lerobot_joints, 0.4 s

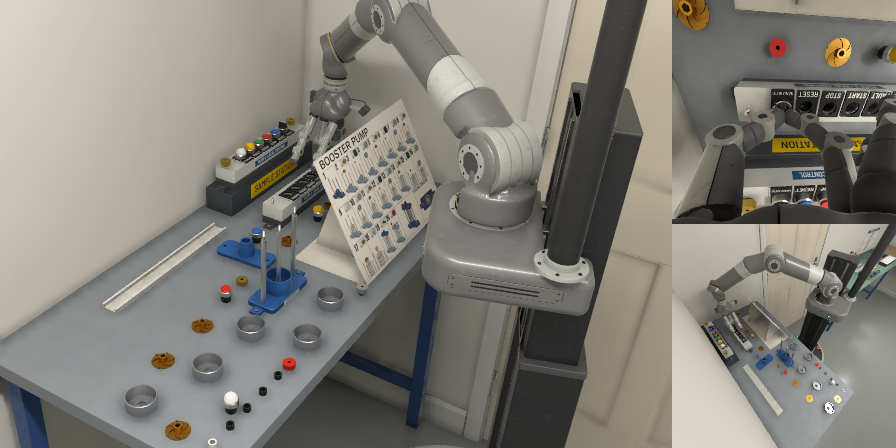R joints 50 62 -10 64 -4 68 -153, 463 -564 957, 3 6 -100, 33 94 7, 0, tips 0 -10 174, 30 117 164, 0 9 176, -30 119 162. Torso joints 891. Base. Camera 139 1292 1903, 13 -84 -53, -98 -19 6
{"j1.pos": 50.5, "j2.pos": 61.9, "j3.pos": -10.0, "j4.pos": 63.7, "j5.pos": -3.9, "j6.pos": 67.7, "j7.pos": -152.8, "grip.pos": 0, "thumb_x.pos": 0.0, "thumb_y.pos": -10.4, "thumb_z.pos": 174.3, "index_x.pos": 30.3, "index_y.pos": 116.7, "index_z.pos": 163.7, "middle_x.pos": 0.0, "middle_y.pos": 8.6, "middle_z.pos": 176.1, "ring_x.pos": -30.3, "ring_y.pos": 118.8, "ring_z.pos": 162.3, "t1.pos": 891.2, "forward.pos": 0.0, "left.pos": 0.0, "turn_left.pos": 0.0}

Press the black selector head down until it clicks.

{"j1.pos": 48.9, "j2.pos": 57.9, "j3.pos": -9.9, "j4.pos": 67.8, "j5.pos": -4.5, "j6.pos": 68.0, "j7.pos": -151.7, "grip.pos": 17, "thumb_x.pos": 0.0, "thumb_y.pos": -28.3, "thumb_z.pos": 175.0, "index_x.pos": 30.3, "index_y.pos": 121.5, "index_z.pos": 159.8, "middle_x.pos": 0.0, "middle_y.pos": 25.9, "middle_z.pos": 177.7, "ring_x.pos": -30.3, "ring_y.pos": 121.2, "ring_z.pos": 160.5, "t1.pos": 891.6, "forward.pos": -0.1, "left.pos": 0.0, "turn_left.pos": 0.0}
